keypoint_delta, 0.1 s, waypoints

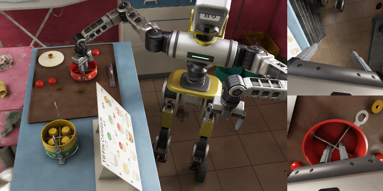R -313 1153 1284, -1 100 0, -55 -1 -84, 24. L 337 924 732, 0 100 0, 97 0 -26, 110. Base. Camera 1189, 2 73 69, 100 -3 0

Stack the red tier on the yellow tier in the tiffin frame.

R500420460495500492505500508 L501500499 B500500500
